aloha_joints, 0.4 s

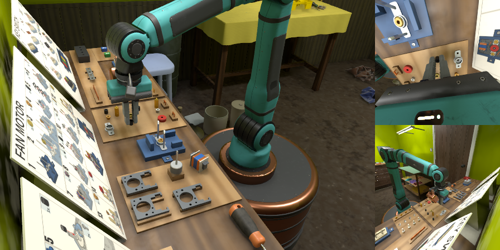R joints -3 0 106 0 74 103, 643 32 47, 0 0 -100, 99 -17 0, 11. Camera 964 728 565, -49 -66 -57, -82 56 7
[-0.053, -0.008, 1.855, 0.005, 1.293, 1.791, 0.10]

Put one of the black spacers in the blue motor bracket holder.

[-0.159, -0.039, 1.785, 0.005, 1.395, 1.897, 0.08]
